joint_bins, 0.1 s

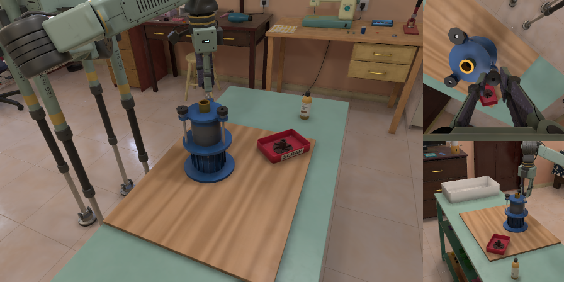R joints 47 102 -71 119 -70 100 -154, 607 101 255, 0 0 -100, -77 64 0, 27. Torso joints 568. Base. Camera 1096 -421 572, -56 59 -58, 76 65 -6

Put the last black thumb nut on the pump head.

128 128 128 128 128 128 128 0 128 128 128 128
